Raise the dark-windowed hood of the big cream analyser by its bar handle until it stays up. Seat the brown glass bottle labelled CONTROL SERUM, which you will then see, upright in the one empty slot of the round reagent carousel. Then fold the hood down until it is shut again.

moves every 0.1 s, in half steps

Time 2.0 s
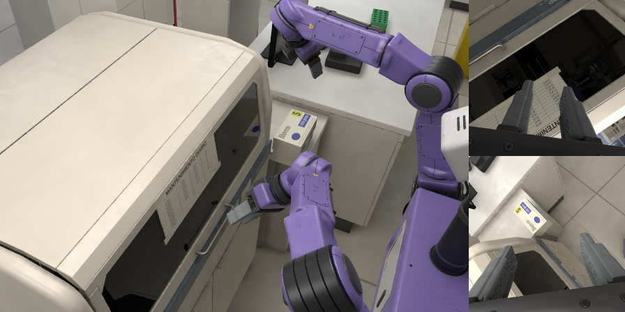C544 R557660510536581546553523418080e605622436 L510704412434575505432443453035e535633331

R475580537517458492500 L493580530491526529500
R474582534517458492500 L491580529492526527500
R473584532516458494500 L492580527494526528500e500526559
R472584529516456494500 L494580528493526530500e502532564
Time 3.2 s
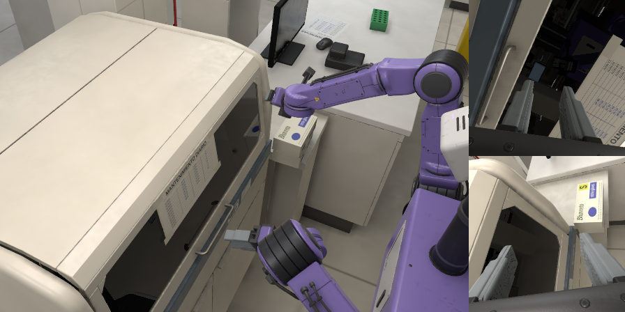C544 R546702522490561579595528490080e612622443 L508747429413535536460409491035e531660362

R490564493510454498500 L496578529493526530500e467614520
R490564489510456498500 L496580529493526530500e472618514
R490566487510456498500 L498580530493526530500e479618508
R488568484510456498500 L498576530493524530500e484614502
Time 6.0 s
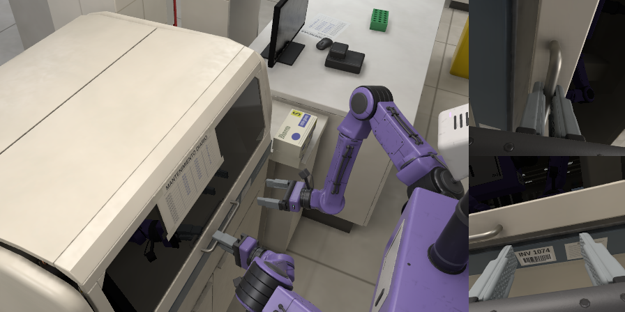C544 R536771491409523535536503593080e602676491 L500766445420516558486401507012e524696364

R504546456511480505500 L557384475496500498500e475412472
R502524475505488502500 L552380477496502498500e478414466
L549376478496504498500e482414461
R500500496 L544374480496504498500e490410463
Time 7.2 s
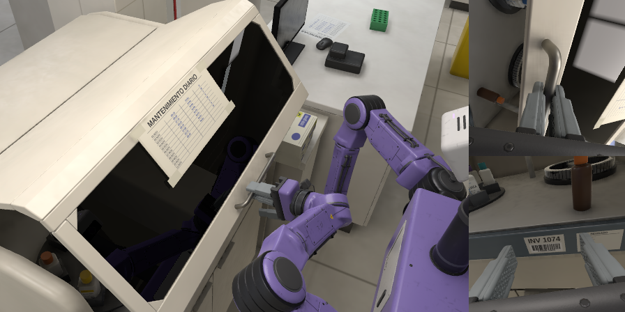C544 R537776487406521529529501596080e598683490 L520701436423532555471405514012e520654341

L497364501497504497500e511454450
L492366503497504497500e511462455
L487364505497504497500e511470461
L482366507495502496500e509474469
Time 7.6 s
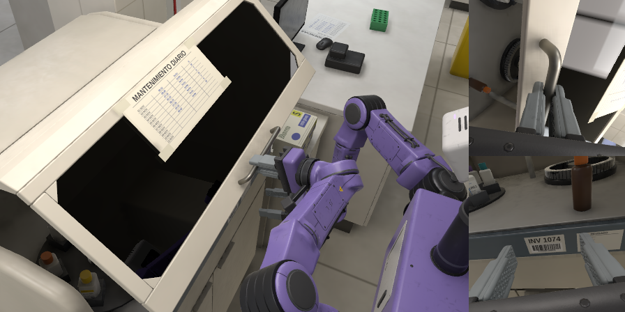C544 R537776486406521529529501596080e598683490 L520681436425537555467407516012e522646333

L476366509495502496500e512478479
L471368511495502496500e512482488
L466368513497504497500e512484497
L460370515497504497500e515486507
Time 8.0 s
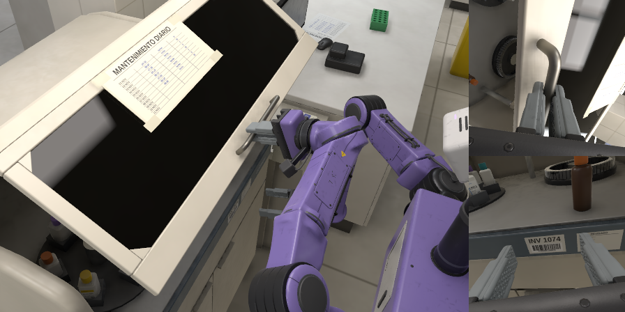C544 R537776486406521529529501596080e598683490 L516655438427542554462410519012e524642331

L457374518495502496500e519486517
L454380519496502494500e523490528
L452386520495502496500e526490536
L454400519497504497500e527492538
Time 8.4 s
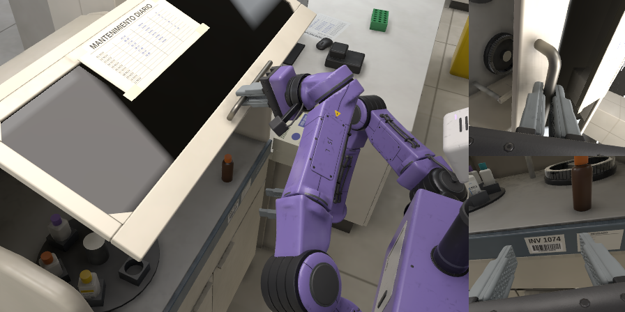C544 R537776486406521529529500596080e598683490 L509634441429547553457412521012e529640336

L458420516497502497500e527494538
L468444512
L476466509497502501523
L485484504499502502500
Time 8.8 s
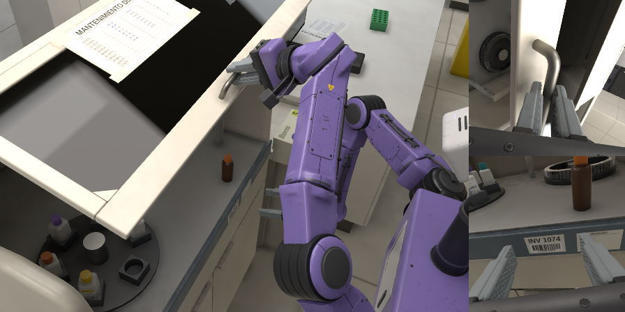C544 R537776487406521529529501596080e598683490 L505624443430549552456413522031e534638342

hold
hold
L503496497
L510492493
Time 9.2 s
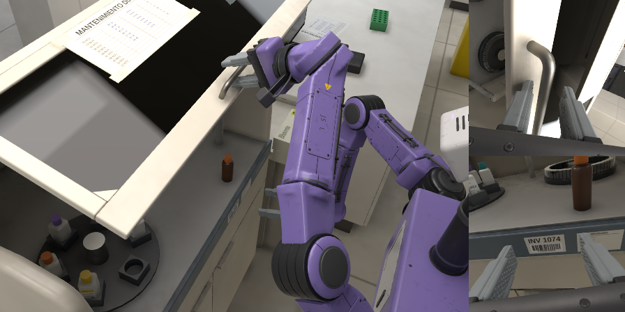C544 R537776487406521529529501596080e598683490 L504624443431549553456413523035e534638342

L517488490
L529480480
L536474472
L536474472
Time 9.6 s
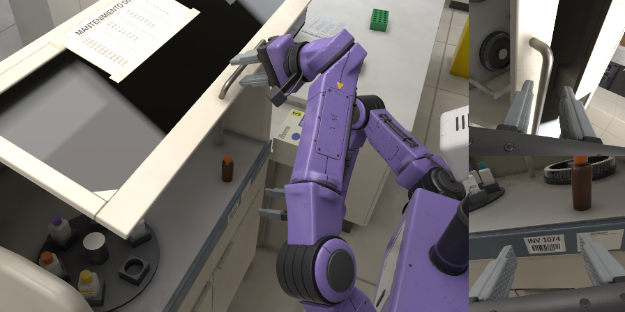C544 R537776487406521529529501596080e598683490 L509620440430548553457413522035e535636339

L529480478e505490489
L516488488
hold
hold
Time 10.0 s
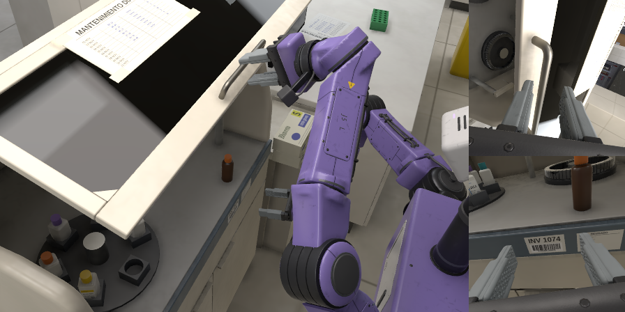C544 R537776487406521529529501596080e598683490 L512618437430548553456413522035e536635338

hold
hold
hold
hold
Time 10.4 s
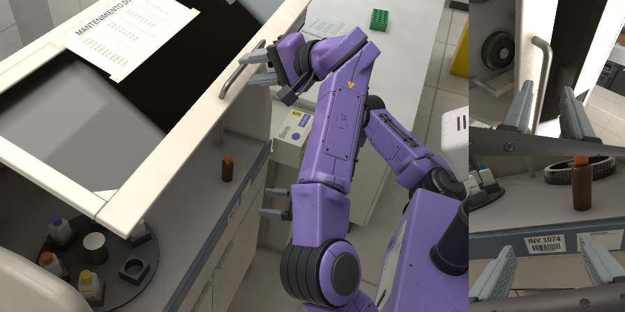C544 R537776487406521529529501596080e598683490 L512618437431549553456413523035e536635338

R491492511501506498500
R479482523501512498500
R459464547499524497500
R446450563498534495500
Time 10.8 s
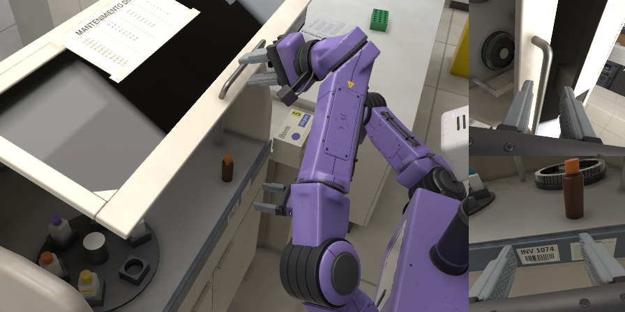C544 R532772492410522537538500592080e598681490 L512618438430549553456413523035e536635338

R435440576498540495500
R436440574498540495500
R448452562498532495500
R465466544497524497500
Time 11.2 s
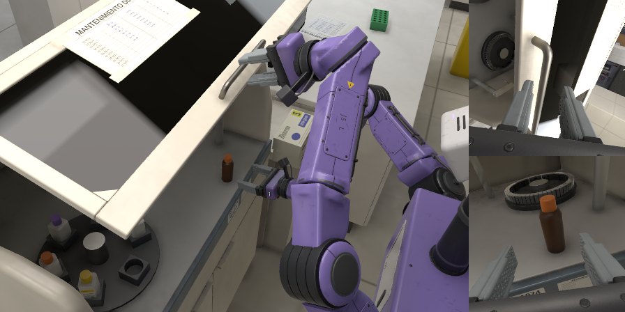C544 R523763504420525555556500583080e598673488 L512618437430549553456413522035e536635338

R483482523
R493490510
hold
hold
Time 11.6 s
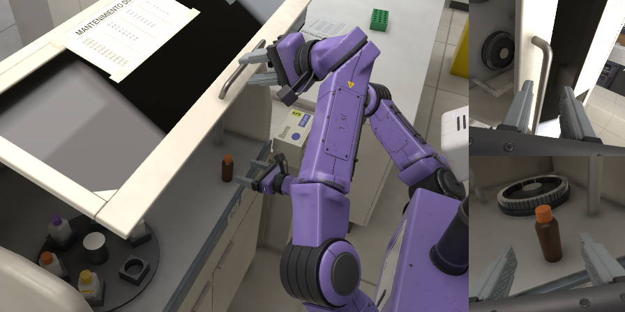C544 R521761507423526559561500579080e598671488 L512618437431549553456413523035e536635338

hold
R491504505
R482506512 L500500500
R464512526
R453516536
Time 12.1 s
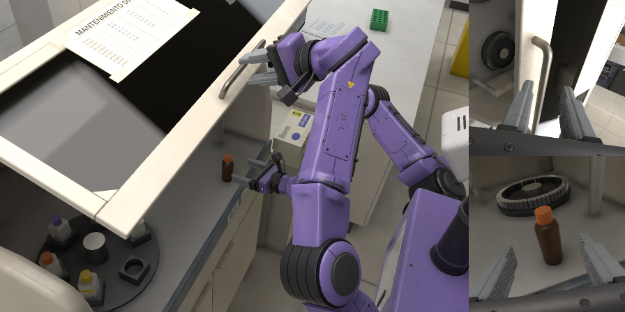C544 R518762509423526559561500579080e596673487 L512618437431549553456413523035e536635338

R444520543
R444520543e470530489
R448518538
R455514532
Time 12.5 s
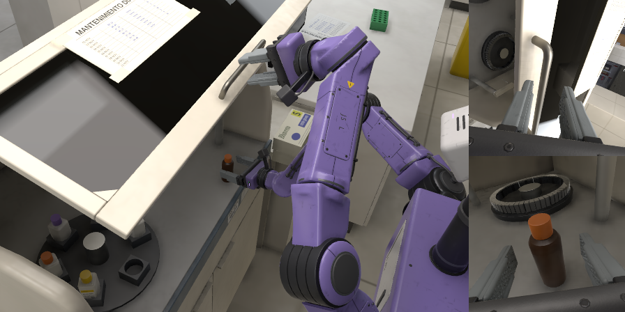C544 R508765517423526559561500579080e592678486 L512618438431549553456413523035e536635338

R468508523
R481506513
R491502505
hold
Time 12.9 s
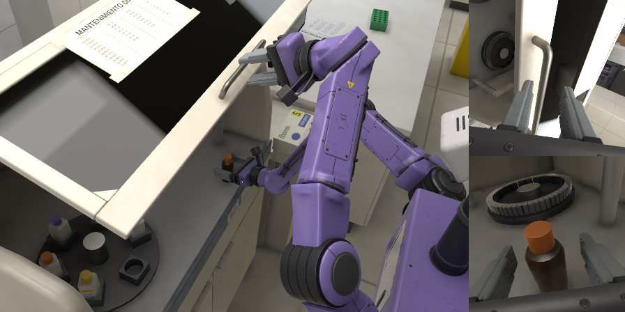C544 R504767520423526559561500579080e590681485 L512618438431549553456413523035e536635338

hold
R500500500500500500460
R500500500500500500460
R500500500500500500460
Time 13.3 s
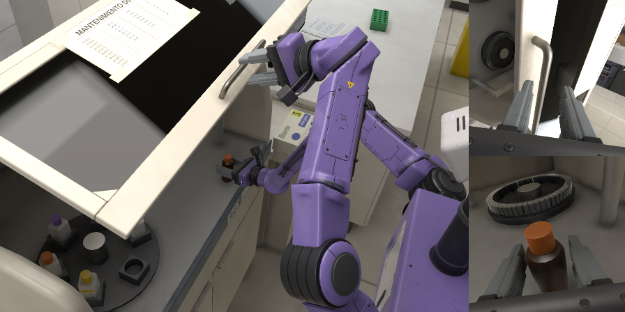C544 R503767520423526559561500579054e590681485 L512618437431549553456413523035e536635338

R500500500500500500460
R500498500500500500490
R500490500500500500490
R497478497500500500490
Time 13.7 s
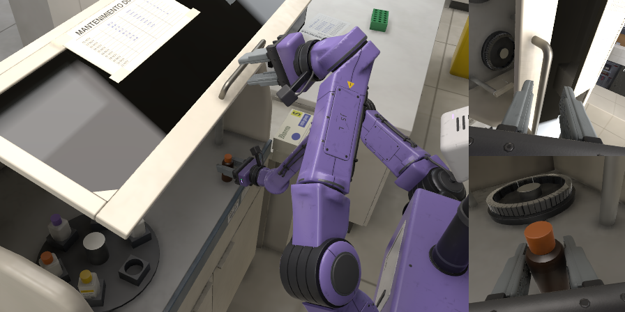C544 R503767520423526558561500580042e590681485 L512618438431549553456413523035e536635338

R491454485500496500500
R483436470500490500500
R470426449502484501500
R458432433502482501500
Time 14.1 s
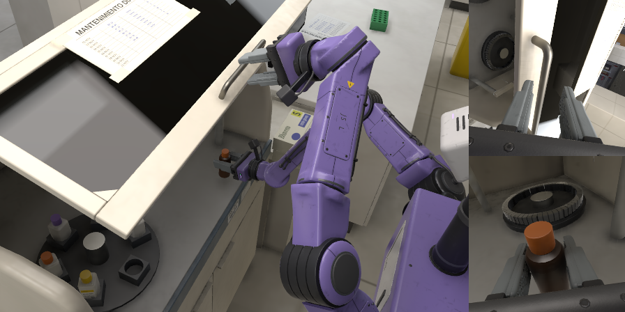C544 R500756515420526554556500583042e592674486 L512618438430549553456413523035e536635338

R445452412500480500500e479468478
R437472402500482500500
R432488393500482500500
R433494391500482500500
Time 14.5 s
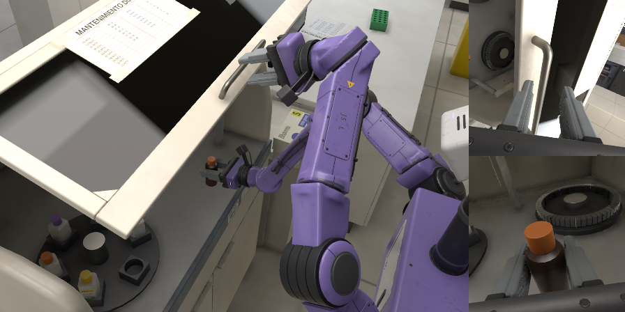C544 R488751498414526544546500589042e587670481 L512618438430549553456413522035e536635338

R433494389500480500500
R433496389500480500500e452506456
R433496389500480500500e451510454
R433496391500482500500e450510449
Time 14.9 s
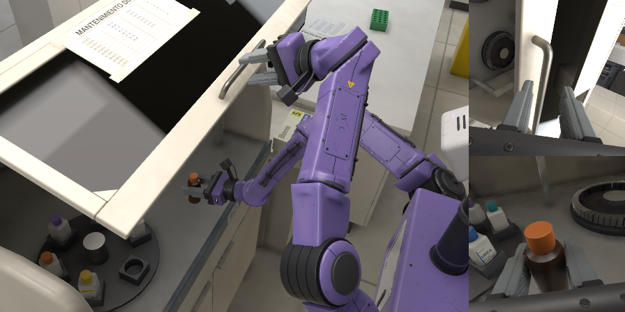C544 R475750478409526534535500594042e578671474 L512618438431549553456413523035e536635338

R436496393500482500500
R439494401500484500500
R454496421500486500500
R468496444500490500500
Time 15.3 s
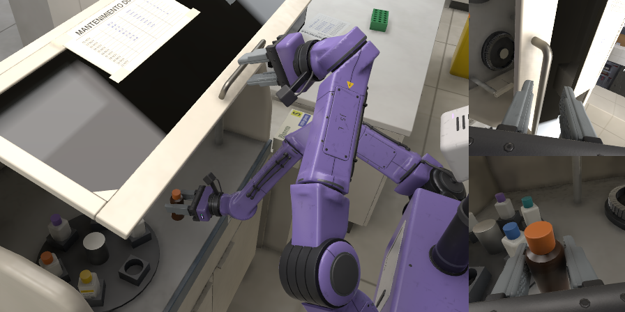C544 R464749462407526525526500597042e571674466 L512618437431549553456413523035e536635338

R486498472
hold
hold
hold
hold
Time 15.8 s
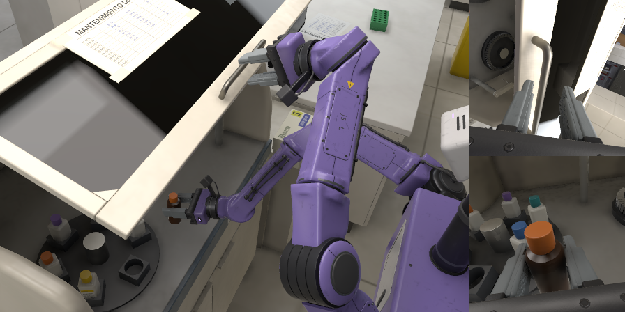C544 R463749460406526524524500597042e570674465 L512618438431549553456413523035e536635338

R492500488500498500500
R483500470500496500500
R464500442500492500500
R450500421500490500500
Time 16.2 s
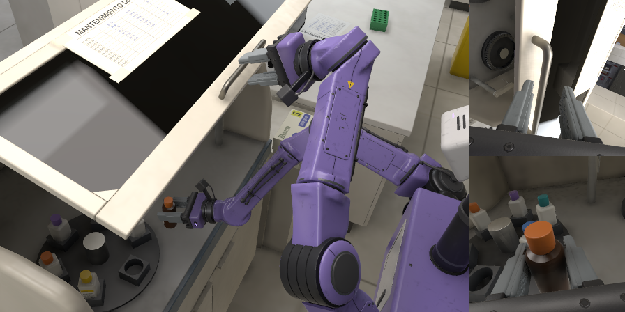C544 R459749453406526521521500598042e568676462 L512618438430549553456413523035e536635338

R438502402500486500500e463528440
R435502396500486500500
R435502395500486500500
R436502397500486500500
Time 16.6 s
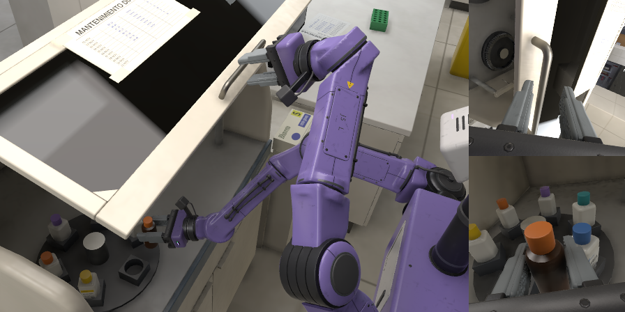C544 R446750436404526513513500599042e561682451 L512618437431549553456413523035e536635338

R445504408500488500500
R454506422499492502500
R469516447
R482526468
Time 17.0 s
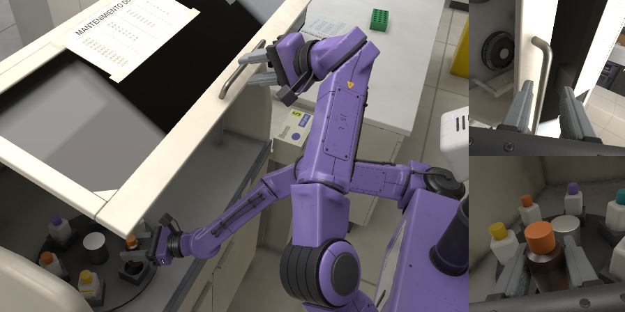C544 R438752423404526509509500600042e557690441 L512618437431549553456413523035e536635338

R493540486
R498546495
R500548500
R500540500
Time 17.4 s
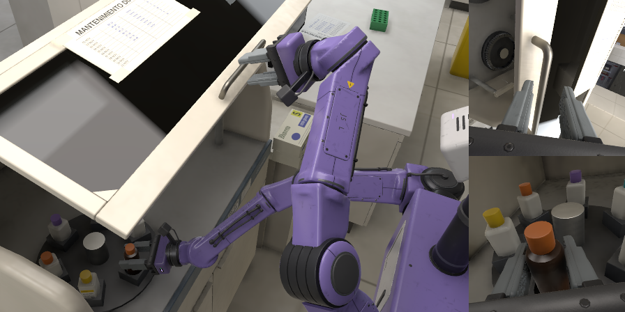C544 R437760422404526508509500600042e557699437 L512618438431549553456413523035e536635338

R503530499
R503518499
hold
R500502500500500500524
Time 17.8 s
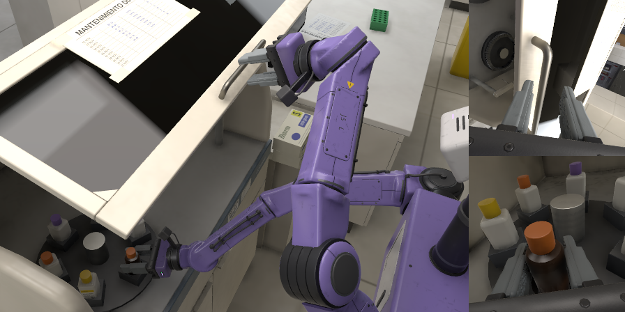C544 R437764422404526508509500600042e558703436 L512618437431549553456413523035e536635338

hold
hold
hold
R503500499
R513498499
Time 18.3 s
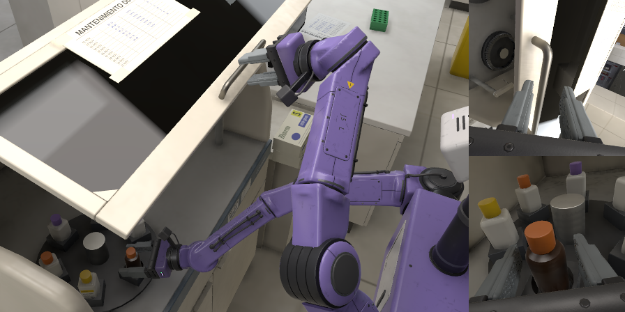C544 R438764422404526508509500600066e558703436 L512618437431549553456413523035e536635338

R529496500
R555496500e501442533
R577494504
R596494521
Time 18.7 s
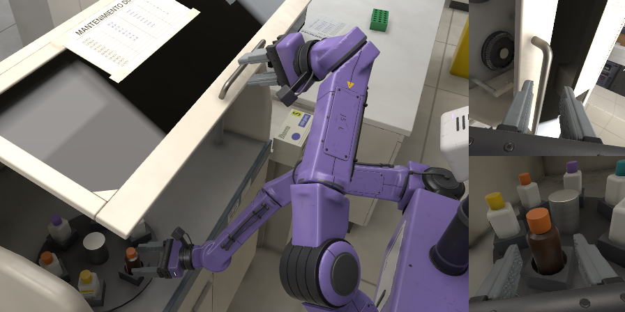C544 R446763422404526508509500600066e558694441 L512618437431549553456413523035e536635338

R603496535
R605500554
R607502565501500503500
R605502573
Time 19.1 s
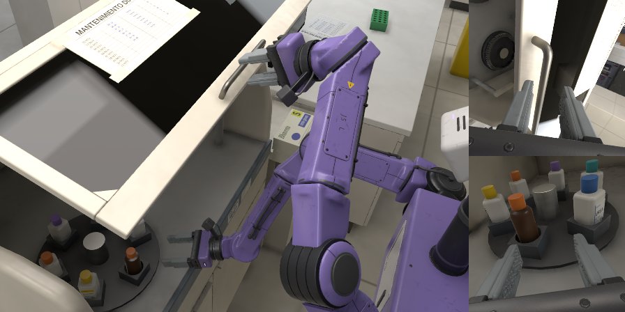C544 R465763429404525508509500600066e562683453 L512618437431548553456413522035e536635338

R605502573e534462561
R605502573499500502500e537462558
R607504574e537472554
R607506574499500502500e541476555
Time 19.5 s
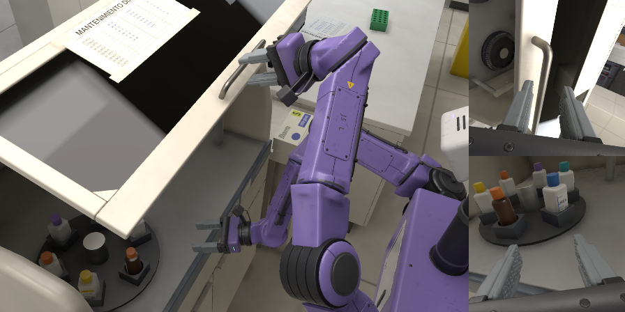C544 R487763443403524508508500600066e569676463 L512618437431548553456413522035e536635338

R604508575501500503500e542482554 L500500500
R601512578e543492552 L497504503
R598520579501500503500e542502549 L490508507
R596528580 L484516512
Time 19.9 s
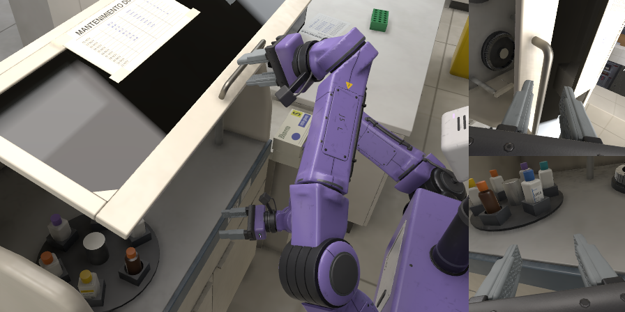C544 R505765456403523508508500600066e576674473 L511619438431549553456413523035e535635338

R595532582499500502500 L477522518
R594536584499500502500 L471526522
R592536583 L471526522
R589536579501500503500 L477520518
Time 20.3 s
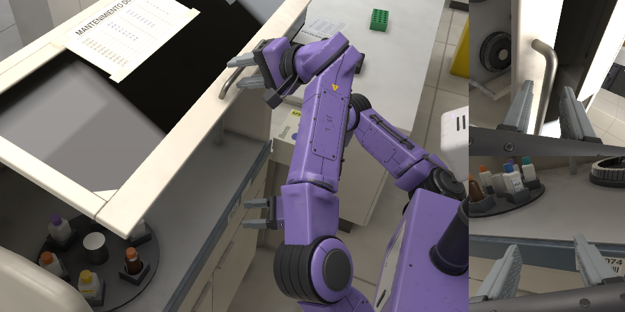C544 R522772471403522508508500600066e585677481 L506623442430549553456413523035e534637340

R583532574e536526532 L484514511502500501465
R566526558 L491508505
R545516542
R524508520
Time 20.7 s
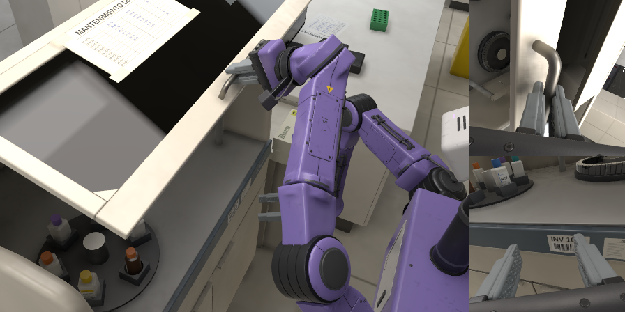C544 R533776480403521508508500600066e591681486 L505625443430548553456413522012e533638341

R509504509
hold
hold
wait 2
R498500499499500502500
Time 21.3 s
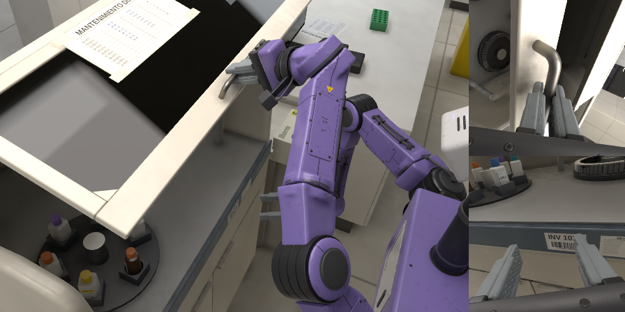C544 R535776481403521508508500600066e591681486 L505624443430548553456413521012e533638341

hold
R500500500
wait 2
L503512497
L511528494498502504500e482506486
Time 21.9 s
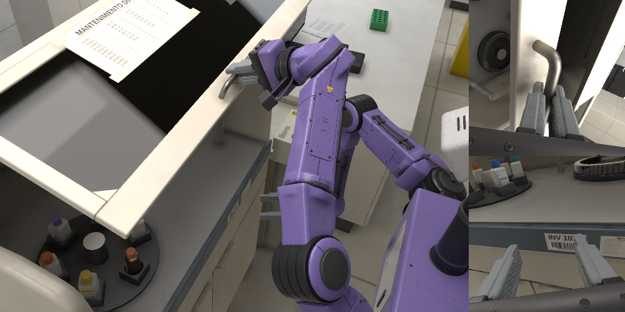C544 R535776481402520508508500600066e591682487 L505625443430548553456413521012e533638341

L525560489500502504500e472510470
L533586484499502506500e467512461
L539610480500500504500e470512460
L539622480498500505500e471514467
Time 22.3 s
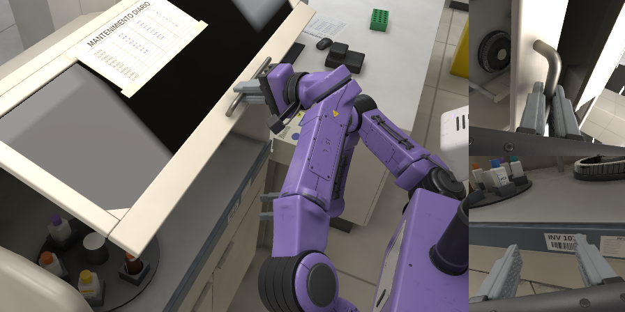C544 R534776481402520508508500600066e591682487 L510636441428543555461410519012e528640334

L537630481498500505500e476516476
L533632484498500505500e479516484
L528636486498500505500e483518494
L523636488498500505500e485518504
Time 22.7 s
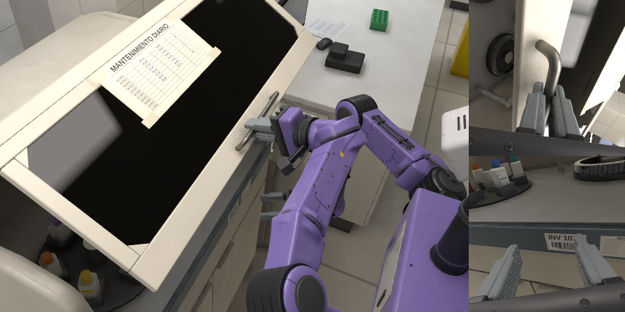C544 R535776481402520508508500600066e591682487 L516658438426538556466408517012e524642330

L517640490498500505500e485522513
L514640493498500505500e488524523
L509642495498500505500e488528532
L503640499499500506500e489532539
